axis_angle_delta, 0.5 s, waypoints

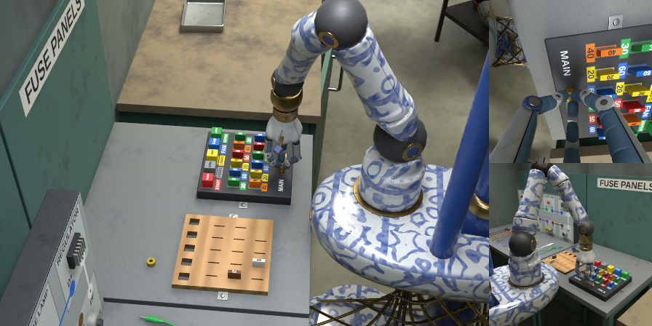R 323 -103 63, 0 0 -100, 86 -51 0, 7, tips 0 -12 147, 10 4 147, -7 9 147. Base. Camera 181 1155 1212, 14 -72 -68, -98 -20 1

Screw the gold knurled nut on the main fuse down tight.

position: -0.2 0.0 -0.1; rotation: 0.01 0.01 -1.00 42.5; gripper: 2.8; thumb: 0.0 -1.0 -0.1; index: 0.6 1.3 0.0; middle: -1.6 -0.3 0.0
base: 0.0 0.0 0.0
